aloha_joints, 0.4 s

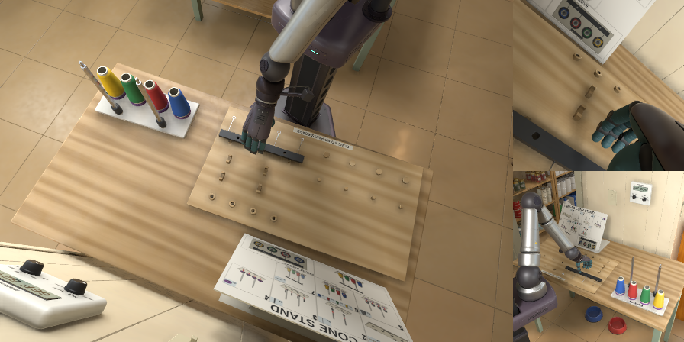R joints -49 40 -37 129 137 29 -128, 449 137 62, 0 0 -100, 93 36 0, 42, tips 15 19 124, 21 75 126, 4 76 125, -12 76 121, -28 78 109. Torso joints 755. Base. Camera 764 361 871, -27 -20 -94, -65 76 2
[-0.851, 0.695, -0.643, 2.252, 2.391, 0.508, -2.242, 0.43, 0.015, 0.019, 0.124, 0.021, 0.075, 0.126, 0.004, 0.076, 0.125, -0.012, 0.076, 0.121, -0.028, 0.078, 0.109, 0.755, 0.000, 0.000, 0.000]

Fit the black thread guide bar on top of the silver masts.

[-0.850, 0.709, -0.644, 2.251, 2.396, 0.525, -2.249, 0.43, 0.015, 0.019, 0.124, 0.021, 0.075, 0.126, 0.004, 0.075, 0.125, -0.012, 0.076, 0.121, -0.028, 0.078, 0.109, 0.755, 0.000, 0.000, 0.000]
